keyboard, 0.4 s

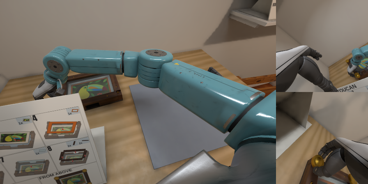R -336 390 267, -1 100 -1, -99 -1 -10, 37, tips 14 19 124, 24 72 125, 6 72 125. L -297 -24 77, -15 95 27, 44 31 -84, 96, tips 15 12 123, 21 -106 124, 4 -106 125. Base. Head -28 49. Camera 459, 0 75 66, 100 0 0

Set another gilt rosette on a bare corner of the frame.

R> z7 thumb 0 -7 0 index 0 5 0 middle 0 6 0
